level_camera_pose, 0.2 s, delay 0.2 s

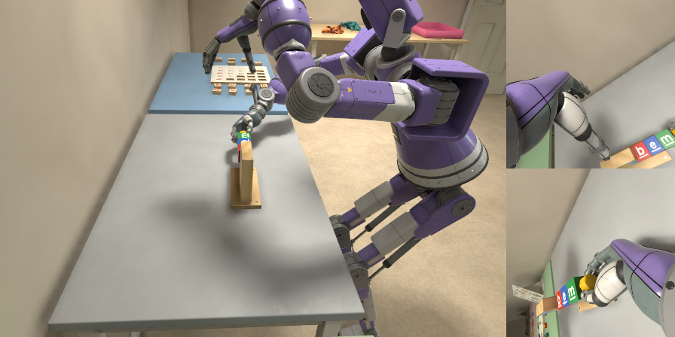R -12 544 1074, 7 -1 -100, -78 62 -6, 24, tips 14 28 124, 24 66 125, 6 66 125, -10 41 59. L -49 274 930, 0 100 0, 100 0 6, 96, tips 15 12 123, 21 -106 124, 4 -106 125, -13 -107 122. Base. Camera 655, 2 53 85, 100 -4 0
R497636519507499400422562494024t500500500i500500500m500500500r500500500 L488568483500600500600500506096t500500500i500500500m500500500r500500500 B500500500

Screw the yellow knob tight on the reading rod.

R497636519507499400490599499009t502509498i499494499m500496499r500501498 L488568482500600500600500506096
